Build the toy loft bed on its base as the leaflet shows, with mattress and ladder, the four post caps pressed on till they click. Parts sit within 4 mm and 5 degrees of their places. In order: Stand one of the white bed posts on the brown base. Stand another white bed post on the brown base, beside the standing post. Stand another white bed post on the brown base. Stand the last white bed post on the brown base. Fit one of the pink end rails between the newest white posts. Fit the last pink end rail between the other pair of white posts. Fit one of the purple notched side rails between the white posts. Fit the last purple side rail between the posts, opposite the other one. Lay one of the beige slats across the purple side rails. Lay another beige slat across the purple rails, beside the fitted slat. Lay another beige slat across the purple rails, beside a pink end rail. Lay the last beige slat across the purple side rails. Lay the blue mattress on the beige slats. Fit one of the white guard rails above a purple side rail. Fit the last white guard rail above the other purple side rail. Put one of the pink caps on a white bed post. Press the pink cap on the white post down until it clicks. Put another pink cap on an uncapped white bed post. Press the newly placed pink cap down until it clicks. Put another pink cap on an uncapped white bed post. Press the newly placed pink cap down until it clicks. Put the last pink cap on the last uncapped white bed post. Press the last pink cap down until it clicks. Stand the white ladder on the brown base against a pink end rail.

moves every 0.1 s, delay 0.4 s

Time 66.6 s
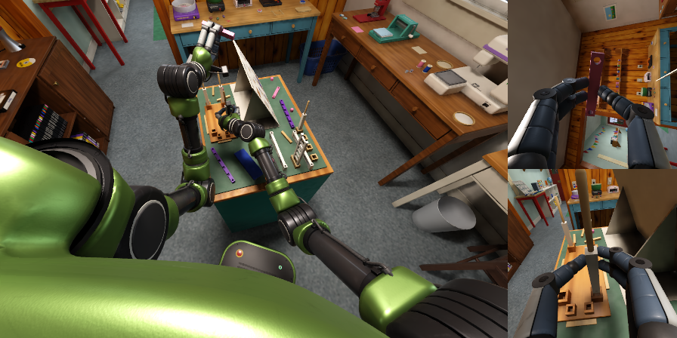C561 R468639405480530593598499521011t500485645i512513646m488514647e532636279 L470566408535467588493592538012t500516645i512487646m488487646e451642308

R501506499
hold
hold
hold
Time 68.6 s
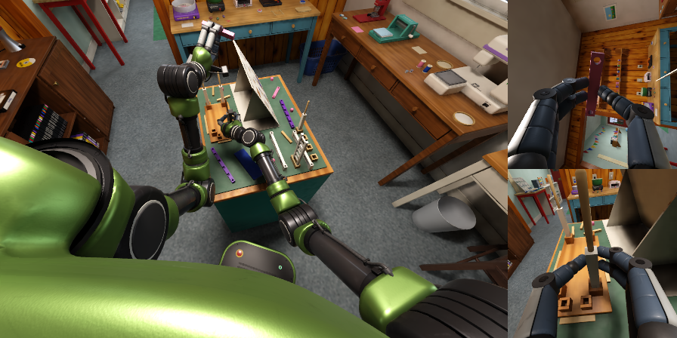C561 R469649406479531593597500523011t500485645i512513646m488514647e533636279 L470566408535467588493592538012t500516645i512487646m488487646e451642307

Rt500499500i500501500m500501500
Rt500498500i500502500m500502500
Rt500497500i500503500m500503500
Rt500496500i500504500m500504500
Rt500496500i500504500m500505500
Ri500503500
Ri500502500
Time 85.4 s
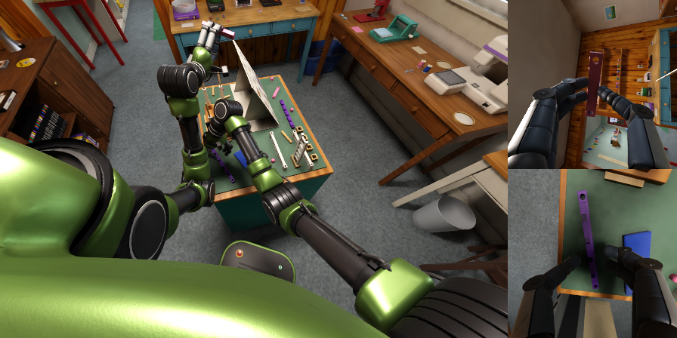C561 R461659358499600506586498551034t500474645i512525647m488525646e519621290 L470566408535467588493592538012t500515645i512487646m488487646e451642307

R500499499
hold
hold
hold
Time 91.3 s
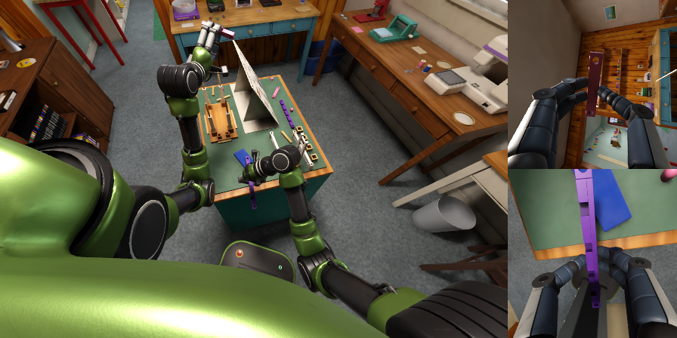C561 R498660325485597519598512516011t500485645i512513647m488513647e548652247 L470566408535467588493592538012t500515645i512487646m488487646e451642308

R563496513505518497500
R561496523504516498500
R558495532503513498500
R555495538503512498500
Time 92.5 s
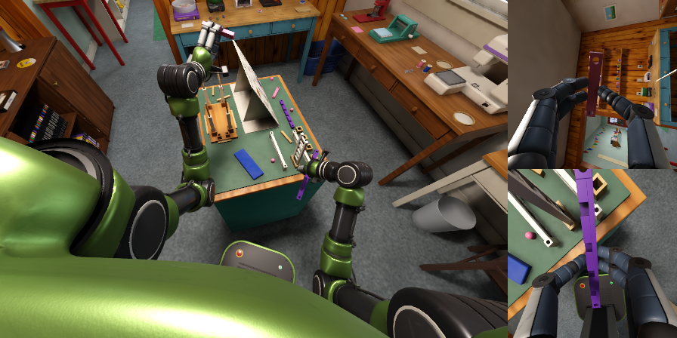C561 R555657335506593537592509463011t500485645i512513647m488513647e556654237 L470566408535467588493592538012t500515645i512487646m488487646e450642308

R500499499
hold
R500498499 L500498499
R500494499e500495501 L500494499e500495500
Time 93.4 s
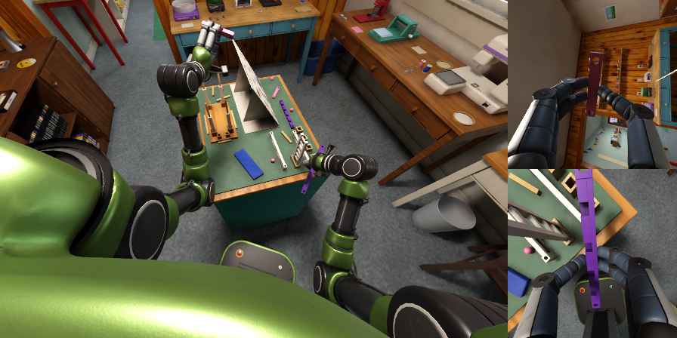C561 R559656339507593537592508461011t500485645i512513647m488513647e557654241 L470565408535467588493592538012t500515645i512487646m488487646e450642308

R500468499e501472504 L500467499e501470504
R500470499e500473503 L500470499e501472502
R500471499e500473502 L500471499e501473501
R500472499e500473501 L500472498e500473500
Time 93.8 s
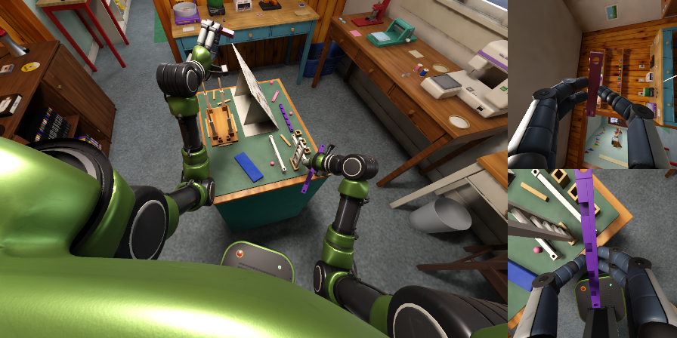C561 R559655339507593537592509461011t500485645i512513647m488513647e557654241 L470564408535467588493592538012t500515645i512487646m488487646e450642308

R500473499e500473500 L500473498e500473499
R500473499e500473500 L500473498e500474499
R500473498e500473501 L500472499e501473500
R500472499e500473501 L500472499e501473500
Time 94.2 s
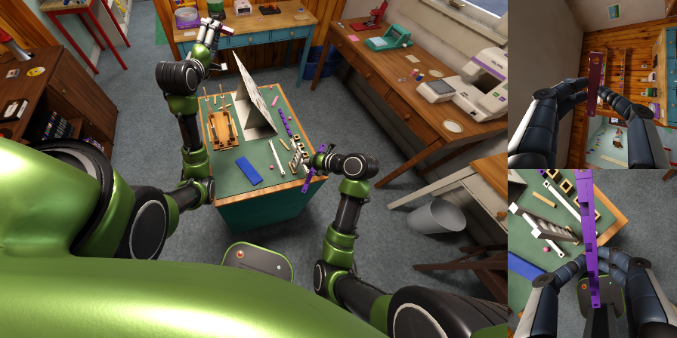C561 R559654339507593537592509461011t500485645i512513647m488513647e557654242 L470564408535467588493592538012t500515645i512487646m488487646e450642309

R500472499e500473501 L501472499e501473500
R500473499e500473501 L501473498e501473499
R500473499e500473501 L500472498e501473500
R500473499e500473501 L500472498e500473500
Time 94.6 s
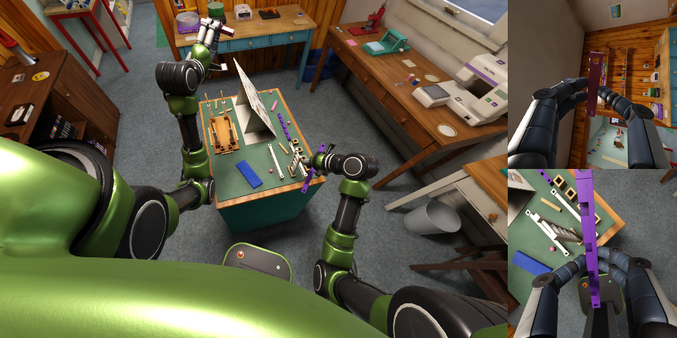C561 R559654339507593537592508461011t500485645i512513647m488513647e557654242 L470564408535467588493592538012t500515645i512487646m488487646e450642309

R501473499e500473500 L500473499e500474499
R501472499e500473501 L500472499e500473500
R500473498e500473500 L500473499e500474499
R500477498e500473498 L500476498e500475496
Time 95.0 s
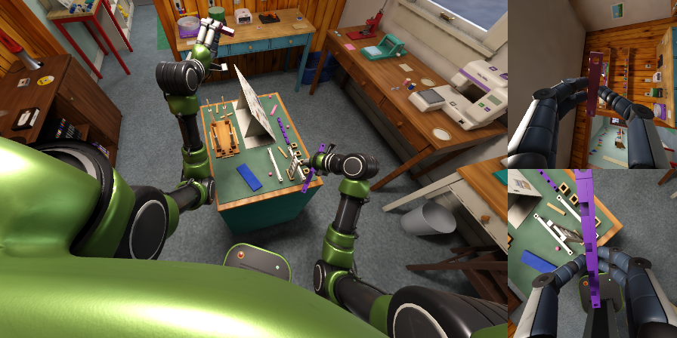C561 R559654339507593537592508461011t500485645i512513647m488513647e557654242 L470564408535467588493592538012t500515645i512487646m488487646e450642309

R500483498e499477497 L500482498e500480494
R500490499 L500489498
hold
hold
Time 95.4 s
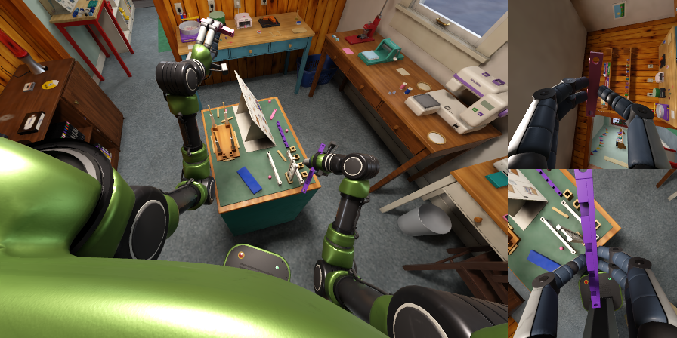C561 R559654339507593537592509461011t500485645i512513647m488513647e557654242 L470564408535467588493592538012t500515645i512487646m488487646e450642309

hold
L500503498499499504500
L499508498497498508500
L498515497495497514500
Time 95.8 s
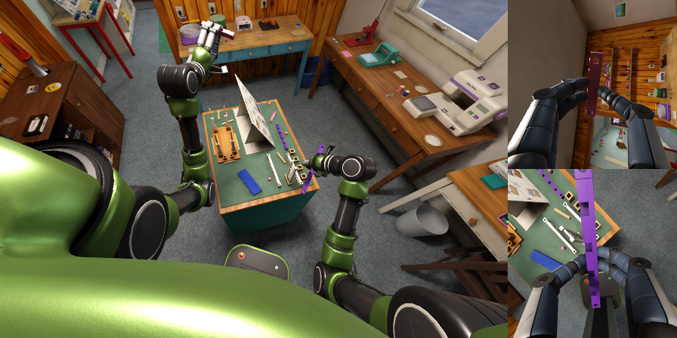C561 R559656339507593537592508461011t500485645i512513647m488513647e557653241 L470565408535467588493592538012t500515645i512487646m488487646e450642308

L497522497493496520500
L496530497491495527500
L495537497489496533500
L495544497487498539500
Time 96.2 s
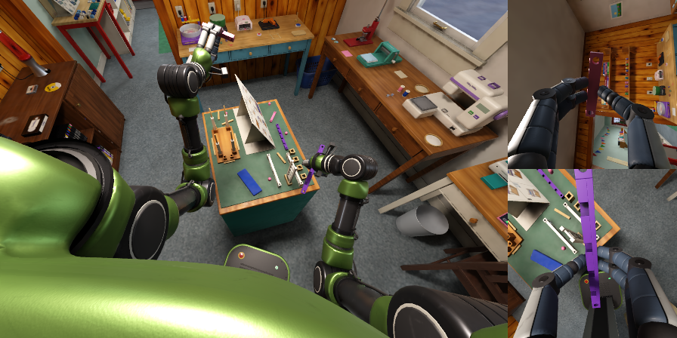C561 R559656339507593537592508461011t500485645i512513647m488513647e557653241 L470567408535470589487592536012t500515645i512487646m488487646e451642308

L494549496485500544500
L493553496484503547500
L493554496484506548500
L493555497483511548500
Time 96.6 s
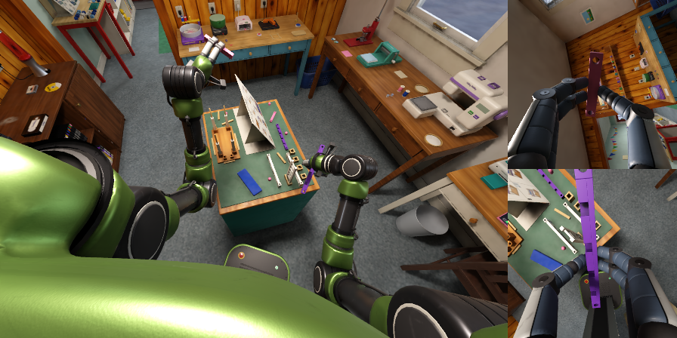C561 R559656339507593537592508461011t500485645i512513647m488513647e557653241 L468578407537492592456586526012t500515645i512487646m488487646e452642307

L494555498483515547500i500507497
L493556498482518546500
L494556498481521544500
L493556498480525542500
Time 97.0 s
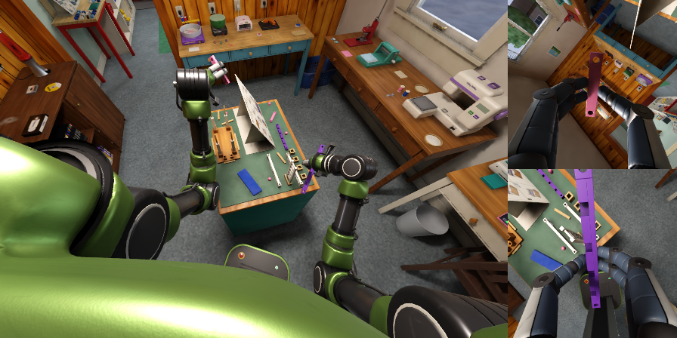C561 R559656339507593537592508461011t500485645i512513647m488513647e557653241 L466598406536529589418555516012t500515645i512487646m488487646e454643306

L493556498479528539500
L493556498478531536500
L494557499478533533500
L494556499477534530500
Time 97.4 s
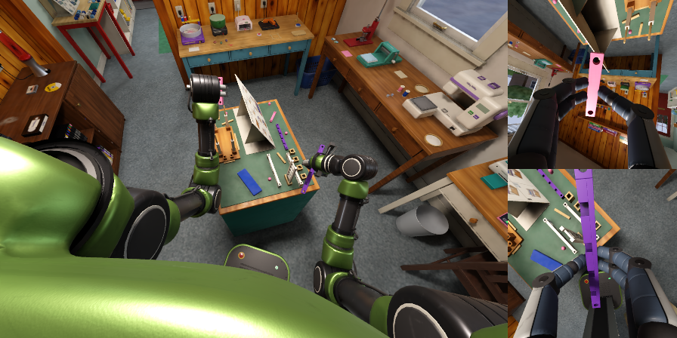C561 R559656339507593537592508461011t500485645i512513647m488513647e557653241 L464618406529564572405511529012t500516645i512487646m488487646e455644303

L494555499476535526500
L494551499477533521500
L495547499479530517500
L496543499481526512500
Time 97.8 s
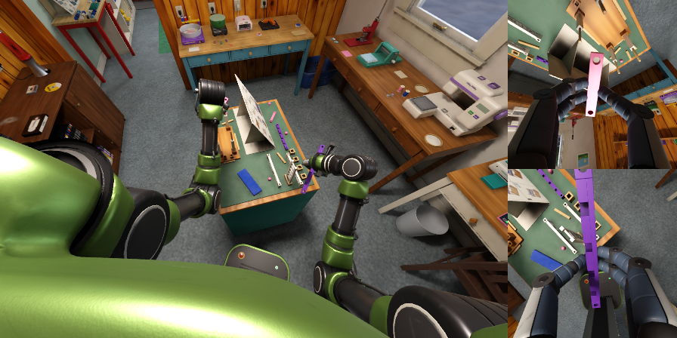C561 R559656339507593537592508461011t500485645i512513647m488513647e557653241 L461638405517589543423485562012t500516645i512487646m488487646e455644303

L497539499484522509500
L497534499488516506500
L498529498492510503500
Rt500509497i500492497m500490496 L499518498496505502500
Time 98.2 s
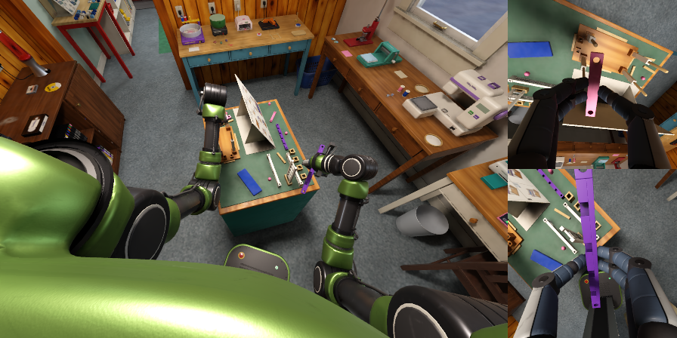C561 R559656339507593537592508461011t500485645i512513647m488513647e557653241 L459656405504599513455491589012t500516645i512487646m488487646e455643305

hold
L500502499500501500500
L500500499
hold
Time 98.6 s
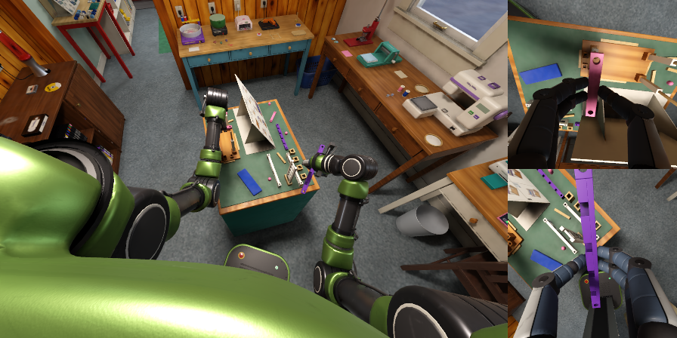C561 R559656339507593537592508461011t500485645i512513647m488513647e557653241 L458667404499600499472501596012t500516645i512487646m488487646e455641308

hold
hold
hold
hold
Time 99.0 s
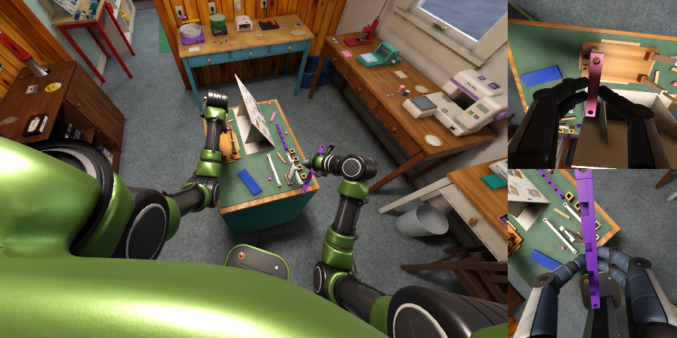C561 R559656339507593537592508461011t500485646i512513647m488513647e557653241 L458669404498600498474502597012t500516645i512487646m488487646e454642307

L501503498501500499500
L501506498
L500508498501500499500
L500508498
L500507498
L500506499
hold
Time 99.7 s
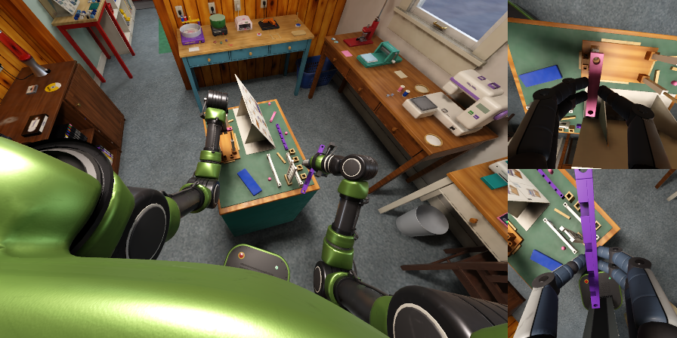C561 R559656339507593537592508461011t500485646i512513647m488513647e557653241 L458670404499600498474501597012t500516645i512487646m488487646e454642307

hold
hold
hold
hold
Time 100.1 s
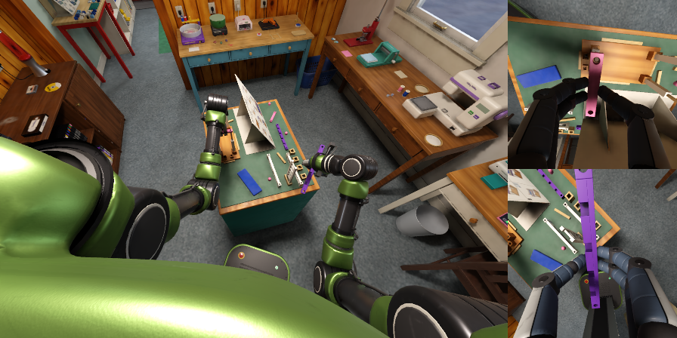C561 R559656339507593537592508461011t500485646i512513647m488513647e557653241 L458673404499600499474501597012t500516645i512487646m488487646e454643306

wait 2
L500507499
L500514499
L500521498
L500522499
L500523498
L500523499
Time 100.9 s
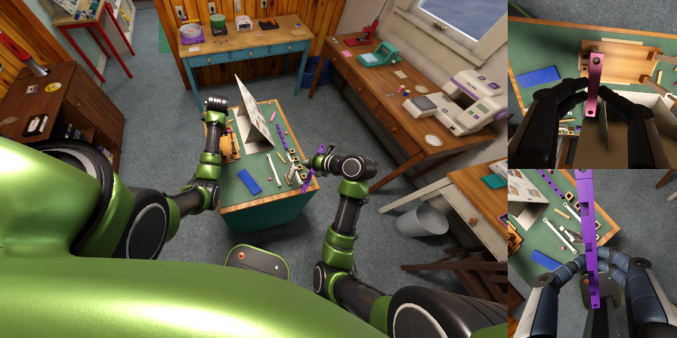C561 R559656339507593537592508461011t500485646i512513647m488513647e557653241 L458673404499600499474501597012t500516645i512487646m488487646e454643305

L500523498
L500521499
L500518499
L500514499
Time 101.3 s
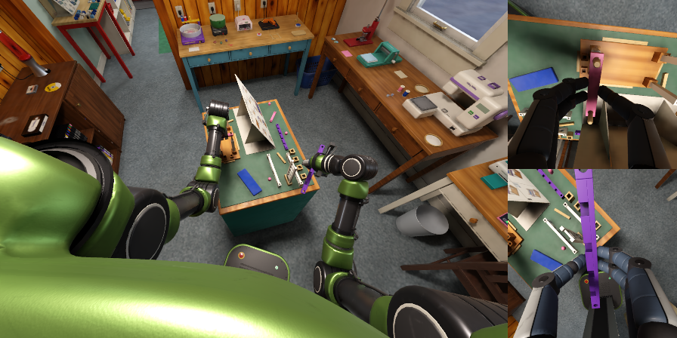C561 R559656339507593537592508461011t500485646i512513647m488513647e557653241 L458681404499600498474501597012t500516645i512487646m488487646e454644304

hold
hold
hold
Lt500494498i500505498m500505498
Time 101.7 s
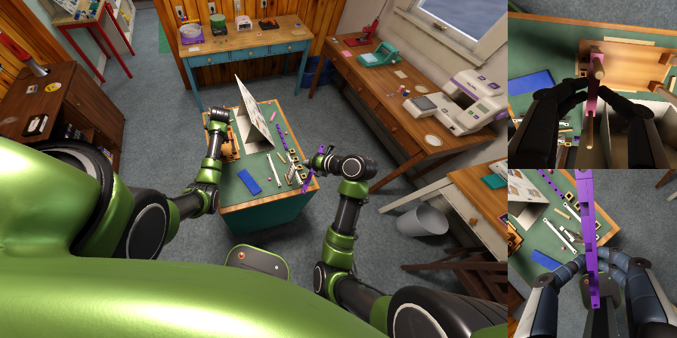C561 R559656339507593537592508461011t500485646i512513647m488513647e557653241 L458689404499600498474501597012t500516645i512487646m488487646e454644303

Lt500498499i500502499m500502499
Lt500501500i500499500m500499500
Lt500502500i500498500m500498500
Lt500503500i500497500m500497500
L500500499t500503500i500497500m500497500
Li500496500m500496500
Li500496500
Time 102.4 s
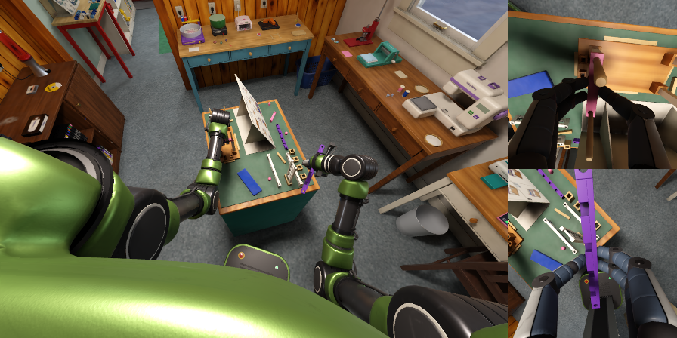C561 R559656339507593537592508461011t500485646i512513647m488513647e557653241 L458691404499600499474501597013t500517645i512486646m488486646e454644302

Lt500501500m500497500
Lm500498501
Lt500501501
hold
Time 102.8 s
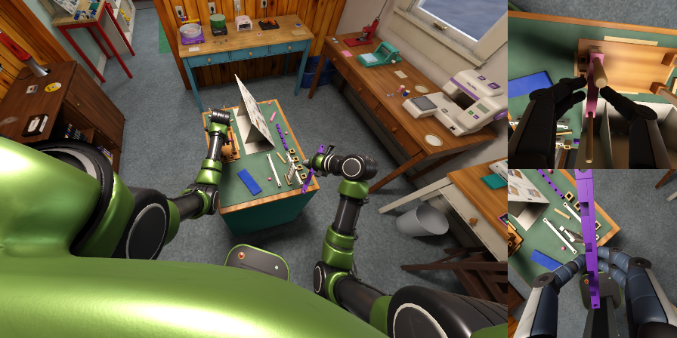C561 R559656339507593537592508461011t500485646i512513647m488513647e557653241 L458691404499600499474501597020t500520645i512483646m488483646e454644302

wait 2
L501488499
L501475500t500504500i500496501m500496500
L500460499502500500500t500505500i500495501m500495500
L500451496504500500500
L499443490510500499500
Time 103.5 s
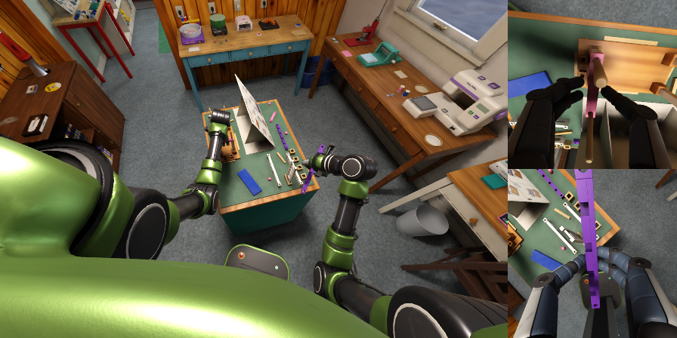C561 R559656339507593537592508461011t500485646i512513647m488513647e557653241 L458691404499600499474501597025t500521646i512480646m488480647e454644302

L498438483516500498500i500499500
L497436477520500497500
L497434475523500497500
L497436476523500498500
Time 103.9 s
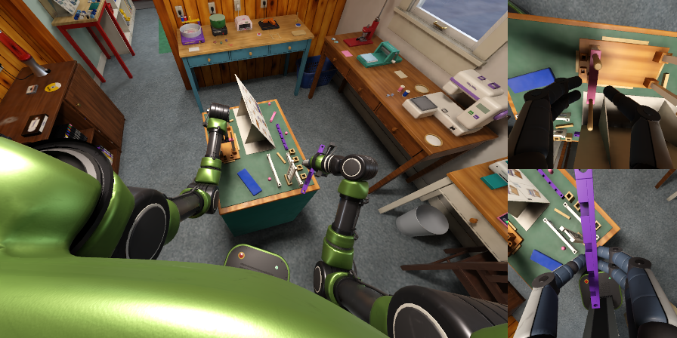C561 R559656339507593537592508461011t500485646i512513647m488513647e557653241 L458681404499600501474499597033t500526646i512476647m488476647e454644303

L498440477522500498500
L498451481518500498500
L499462486514500498500
L499477491
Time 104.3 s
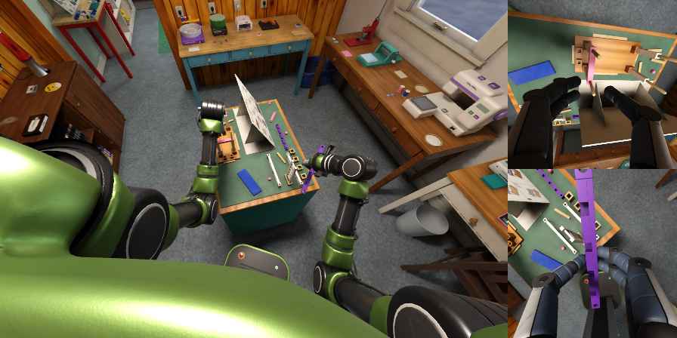C561 R559656339507593537592508461011t500485646i512513647m488513647e557653241 L458659399502598522474480594034t500526646i512475647m488475647e453648293

hold
L500496498501500500500
hold
L500499499
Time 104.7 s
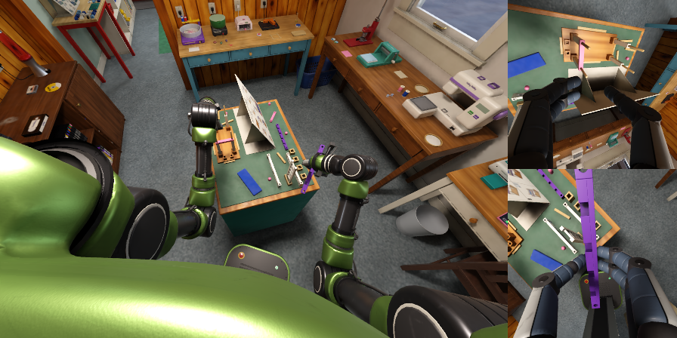C561 R559656340507593537592509461011t500485646i512513647m488513647e557653241 L457642393504590543473459587034t500526646i512475647m488475647e452651285

hold
B499502499
B495507494
B489515488
B483524482
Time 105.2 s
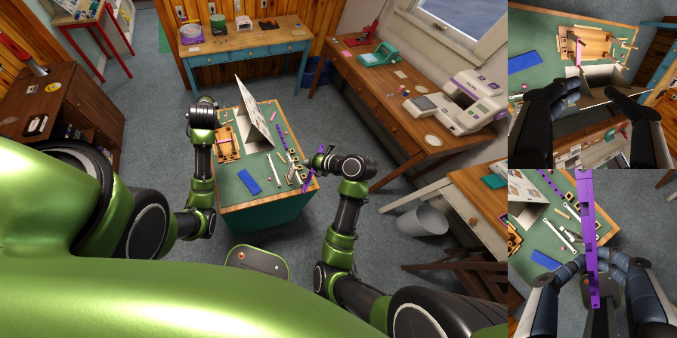C561 R559656339507593537592508461011t500485646i512513647m488513647e557653241 L457639392504589546473457586034t500526646i512475647m488475647e452651284

B478532476
B474538471
B470544466
B466549463
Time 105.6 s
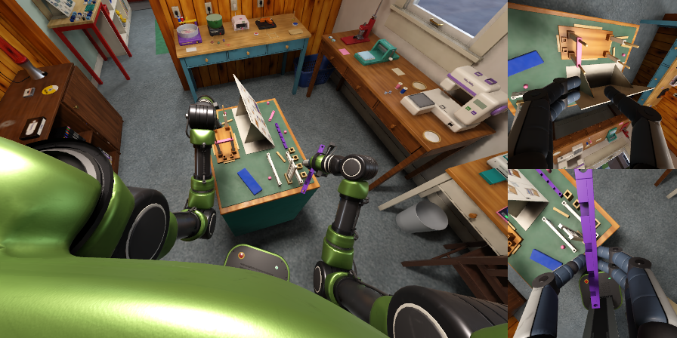C561 R558656339507593537592509461011t500485646i512513647m488513647e556653241 L456639391504589546473457586034t500526646i512475647m488475647e451651283

B464553460
B463556458
B462557456
B462557456
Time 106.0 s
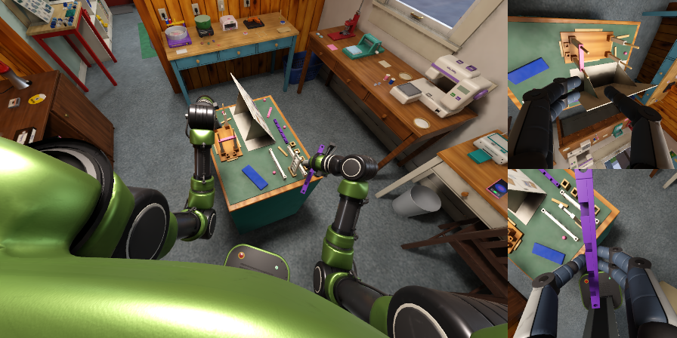C561 R559656339507593537592509461011t500485646i512513647m488513647e557653241 L456639392504589546473457586034t500526646i512475647m488475647e451651284

B463556458
B464554460
B467550462
B470545465
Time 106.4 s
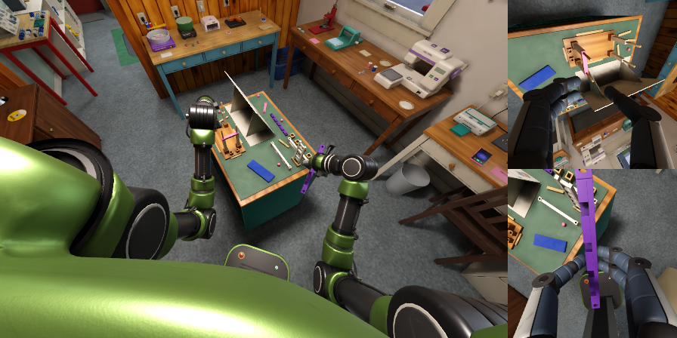C561 R559656340507593537592509461011t500485646i512513647m488513647e560653243 L457639392504589546473457586034t500526646i512475647m488475647e454651285

B473539470
B478532475
B483524481
Rm500492497 B488516487
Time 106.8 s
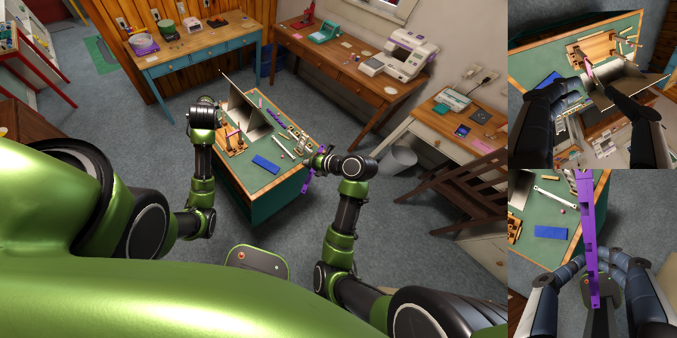C560 R559656340507593537592508461011t500485646i512513647m488513647e560653243 L457639392505589546473457586034t500526646i512475647m488475647e455651285

B494509494
B498505497
B500508495
B500517489
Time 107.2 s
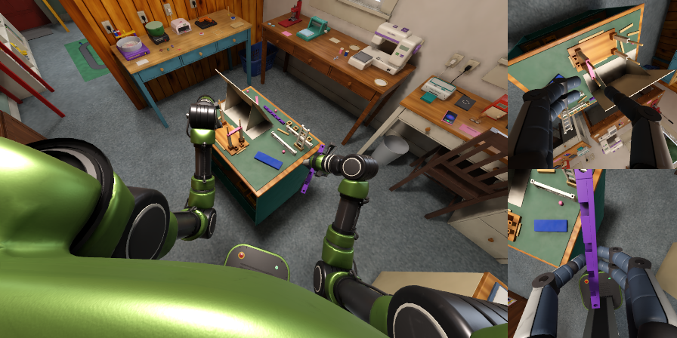C560 R560656340508593537592508461011t500485646i512513647m488513647e559653242 L458639392505589546473457586034t500526646i512475647m488475647e454651285

B501527483
B500535478
B500543474
B501549469
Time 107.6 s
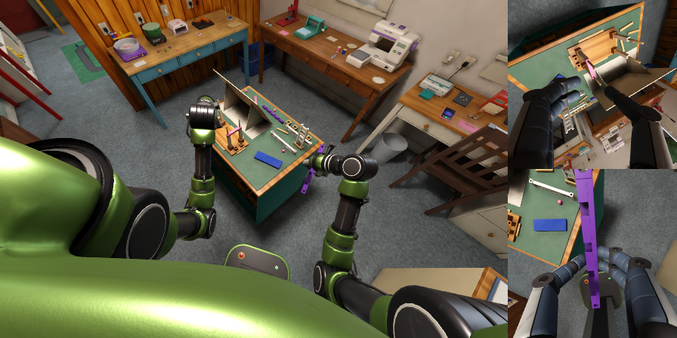C561 R559656340507593537591509461011t500485646i512513647m488513647e556653241 L457639392504589546473457586034t500526646i512475647m488475647e451651285

B502555465
B502559463
B502562461
B502563459
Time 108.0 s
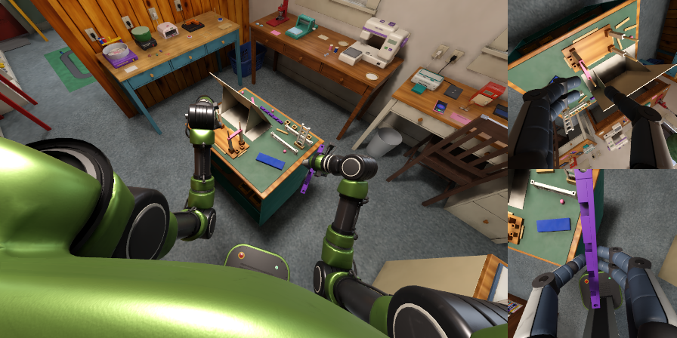C560 R559656340507593537592509461011t500485646i512513647m488513647e559653241 L456639392504589546473457586034t500526646i512475647m488475647e453651283

B502565459
B502565459
B502563460
B501559462
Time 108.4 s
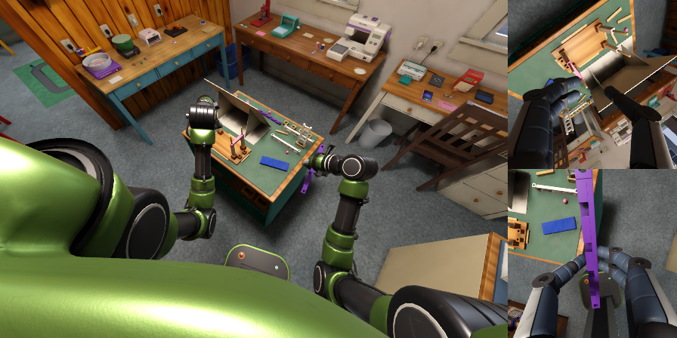C561 R559656340507593537592509461011t500485646i512513647m488513647e560653241 L457639392504589546473457586034t500526646i512475647m488475647e454651283

B501555465
B501550469
B501544473
B501536477
